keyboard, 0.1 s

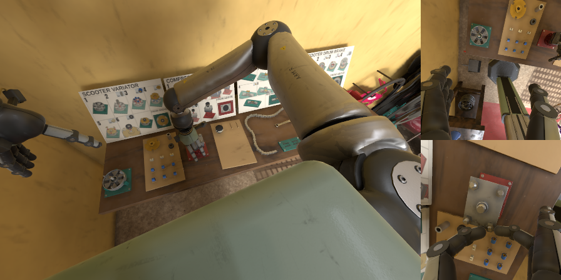R -98 604 369, 1 99 14, 59 11 -80, 11, tips 0 -17 130, 23 86 142, 0 12 131, -23 88 141. L -369 315 164, 0 100 0, 92 0 39, 126, tips 0 76 145, 23 -74 147, 0 -74 147, -23 -74 147. Base. Head -23 57. Camera 736, 0 84 54, 100 0 0

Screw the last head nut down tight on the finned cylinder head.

R> q12 l2 z6 index 0 3 -2 ring 0 4 -3
